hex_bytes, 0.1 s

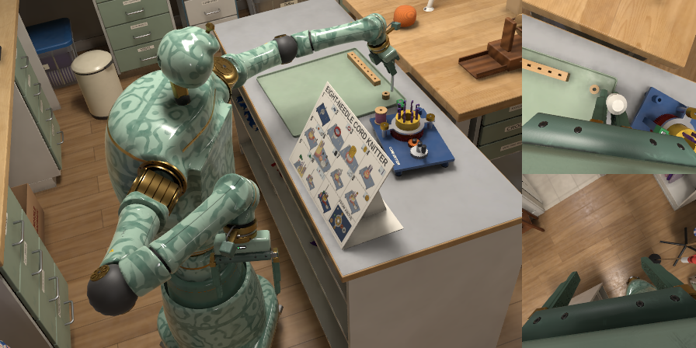R -145 957 690, -1 91 -42, -100 -1 -1, 110. L 317 1100 1655, 36 92 16, 41 0 -91, 8. Base. Camera 1241, -8 68 73, 99 12 0

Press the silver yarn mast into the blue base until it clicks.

80080080080080080000083E9427AE7D97FF84FFFE800800800
